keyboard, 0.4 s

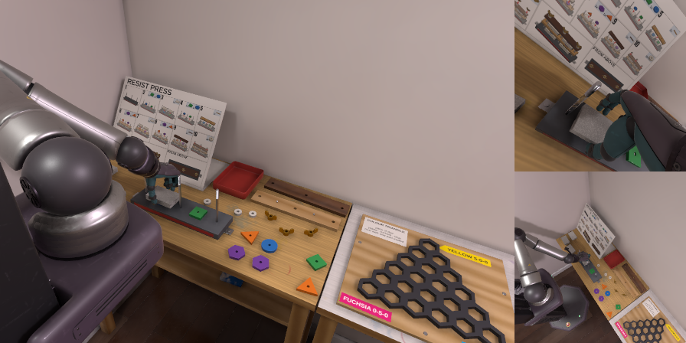R -236 647 808, 1 100 1, 42 -1 91, 62, tips 14 8 124, 24 85 126, 6 85 125, -10 42 57, -22 42 52. Base. Camera 700, 5 56 83, 100 -8 0

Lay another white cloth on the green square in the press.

> a12 r69 w3 z8 ring 1 -2 5 little 1 -2 5
